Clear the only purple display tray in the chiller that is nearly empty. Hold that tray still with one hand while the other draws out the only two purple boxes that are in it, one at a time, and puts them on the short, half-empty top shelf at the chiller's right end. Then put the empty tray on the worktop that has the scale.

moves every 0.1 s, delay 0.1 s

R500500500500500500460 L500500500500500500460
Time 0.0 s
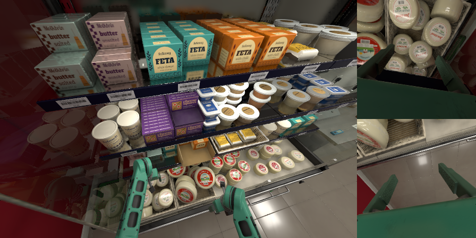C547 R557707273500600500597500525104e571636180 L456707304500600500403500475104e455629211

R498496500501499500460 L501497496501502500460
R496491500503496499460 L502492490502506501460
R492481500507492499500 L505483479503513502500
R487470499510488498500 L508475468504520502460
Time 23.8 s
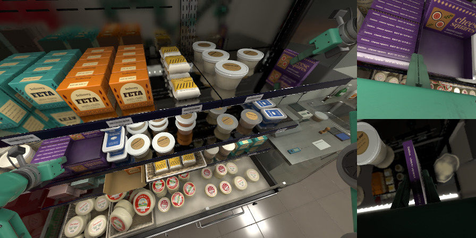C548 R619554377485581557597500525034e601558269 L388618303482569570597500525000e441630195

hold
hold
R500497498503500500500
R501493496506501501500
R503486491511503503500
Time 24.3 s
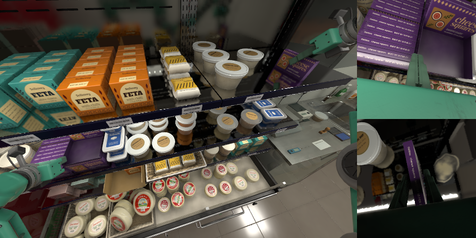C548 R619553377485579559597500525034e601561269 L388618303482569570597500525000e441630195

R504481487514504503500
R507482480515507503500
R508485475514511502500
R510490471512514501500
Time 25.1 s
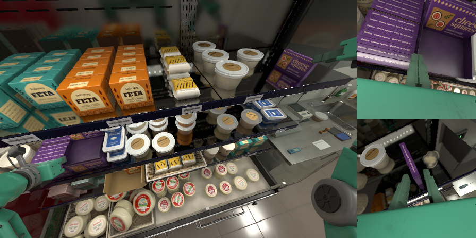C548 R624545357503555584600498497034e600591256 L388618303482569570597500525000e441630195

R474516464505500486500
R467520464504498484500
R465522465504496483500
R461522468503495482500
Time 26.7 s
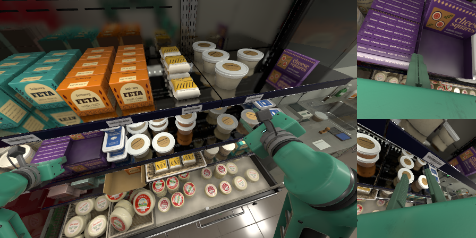C548 R556577322501533594556422527040e570633208 L388618303482569570597500525000e441630195

R447520489501488486500
R444516490502488489500
R443513491503487491500
R441510492503487492500
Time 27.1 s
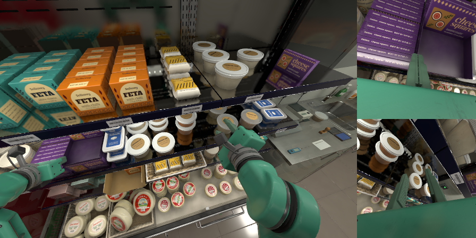C548 R532584317489531594534412533040e570635202 L388618303482569570597500525000e441630195

R440509492503487493500
R440507492504488494500
R440508492503487494500
R439508492503487494500
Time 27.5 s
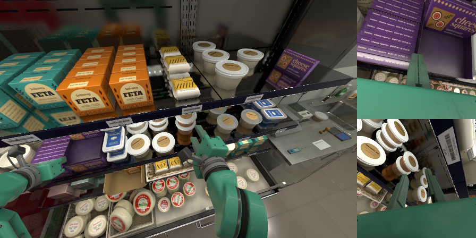C548 R508588314476528593519408533040e568635204 L388618303482569570597500525000e441630195

R440507492503487494500
R439508491504487494500
R440508491504487494500
R440509491503487494500
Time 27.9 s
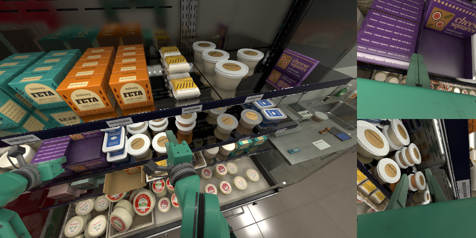C548 R486591311465527590507405531040e562635207 L388618303482569570597500525000e441630195

R440508492503487494500
R440508495502488495500
R441507498500489497500
R441505502498491499500
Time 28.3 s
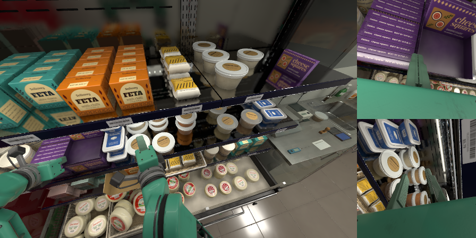C548 R459594308451527583494404528040e553633212 L388618303482569570597500525000e441630195

R441505505497492500500
R441505506496492501500
R442505507496492502500
R442503508496493502500
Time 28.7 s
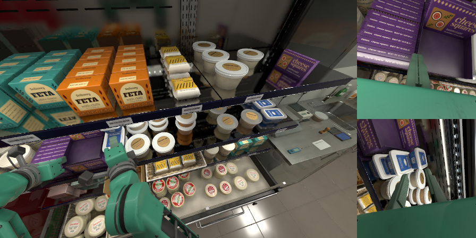C548 R438596309444531577491405531040e540627219 L388618303482569570597500525000e441630195

R442504509496493502500
R447504512496494502500
R453506518497496501500
R462506524498498501500
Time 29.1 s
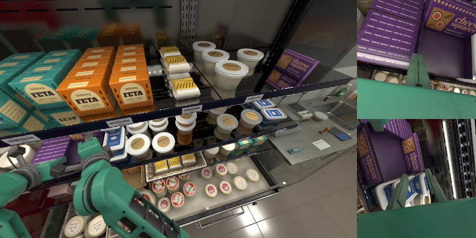C548 R414599314436533570490407536040e527618225 L388618303482569570597500525000e441630195

R468506528
R477506527
R482506523
R485507520
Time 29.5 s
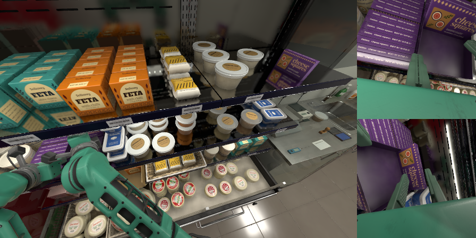C548 R403601323436533569491407536040e519609232 L388618303482569570597500525000e441630195

R487507518
R491505513
R494503508
R498502504
